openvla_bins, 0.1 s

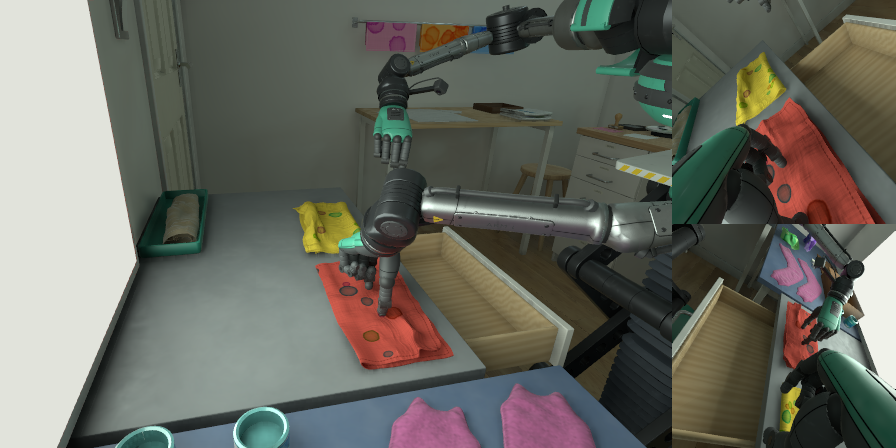R 131 -108 869, -2 92 39, -5 39 -92, 26, tips 15 18 124, 15 75 125, 6 44 74, -10 40 66, -22 39 59. L 60 109 641, -3 91 42, 21 42 -88, 37, tips 16 -9 123, 15 -78 125, 7 -43 74, -10 -41 65, -21 -39 59. Base. Camera 1089, 2 -92 -39

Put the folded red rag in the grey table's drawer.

128 128 128 128 128 128 70 128 128 128 128 128 128 128 128 128 128 128 128 128 128 128 128 128 128 128 128 128 98 128 127 129 128 128 128 128 128 128 128 129 129 128 128 128 128 128 128
